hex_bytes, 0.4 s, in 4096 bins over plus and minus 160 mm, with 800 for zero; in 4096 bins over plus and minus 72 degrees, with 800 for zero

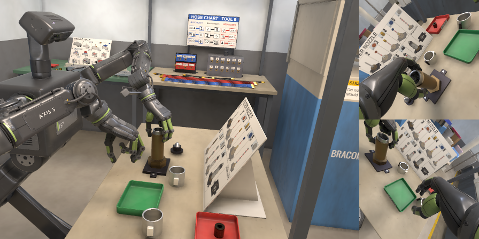R -137 395 729, 0 100 0, 96 0 30, 39, tips 14 19 124, 24 74 125, 6 74 125, -10 40 66, -21 39 60. L -58 440 992, -1 100 0, -86 0 52, 53, tips 15 -13 125, 24 -81 125, 6 -81 125, -10 -41 65, -21 -39 59. Base. Camera 572, 2 35 94, 100 -6 0

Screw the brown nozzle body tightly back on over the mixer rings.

7FA8008028008008009618008008008008008008008008008008008008008008007F77F880480E8072A3709800800800800800800800800800800800800800800800800800800
